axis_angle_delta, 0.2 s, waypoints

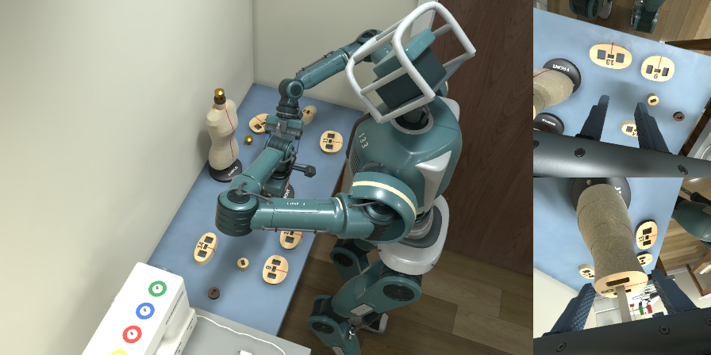R 385 -105 191, -7 67 -74, -100 -5 5, 77. L 325 78 232, 0 0 -100, 0 100 0, 36. Base. Camera 14 1032 1567, 21 -59 -78, -94 -34 0

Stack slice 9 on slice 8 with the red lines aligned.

right position: 0.2 -1.9 1.9; rotation: -0.92 0.37 0.11 0.4
left position: -0.4 1.6 -2.4
base: 0.0 0.0 0.0
